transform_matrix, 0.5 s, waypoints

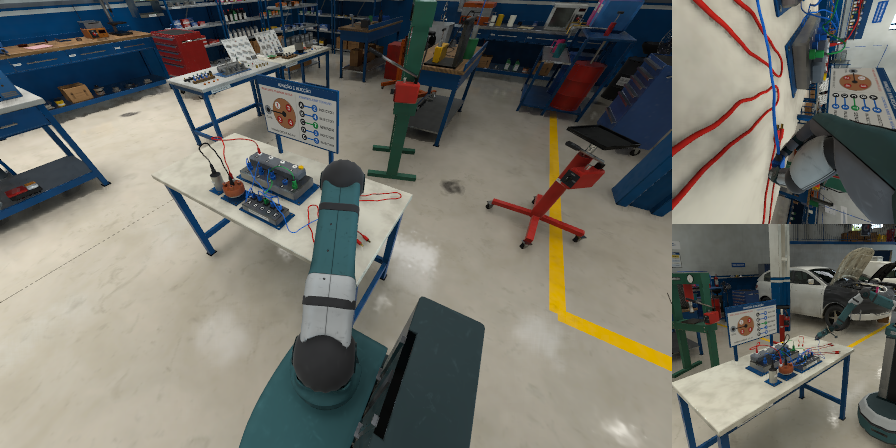R 312 -650 870, -29 -66 -69, 92 -39 0, 5, tips 15 34 124, 16 62 125, 7 45 62. Base. Head -61 46. Camera -20 103 1626, 34 -60 -72, -87 -49 0
matrix: 0.271 0.919 -0.285 0.312 0.635 -0.394 -0.665 -0.650 -0.723 -0.001 -0.690 0.870; gripper: 0.005; thumb: 0.015 0.034 0.124; index: 0.016 0.062 0.125; middle: 0.007 0.045 0.062
base: 0.000 0.000 0.000
head: -1.057 0.805

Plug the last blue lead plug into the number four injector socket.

matrix: 0.399 0.901 -0.172 0.383 0.690 -0.419 -0.590 -0.603 -0.603 0.117 -0.789 0.892; gripper: 0.000; thumb: 0.017 0.044 0.120; index: 0.018 0.050 0.121
base: 0.000 0.000 0.001
